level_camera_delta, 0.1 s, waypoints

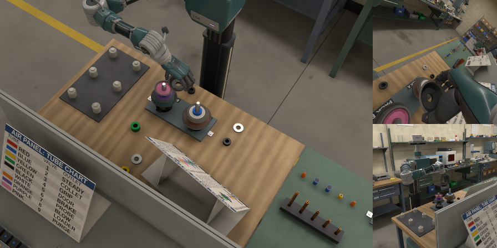R 21 1397 1056, -1 100 -1, 96 1 -28, 75, tips 15 0 124, 21 90 126, 4 90 125, -13 85 122, -27 86 109. Base. Camera 2506, 3 85 52, 100 -4 0

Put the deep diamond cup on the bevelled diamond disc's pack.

R550490473499483499485t500519500i500490500m500494499r500498500l500500500 B500500500
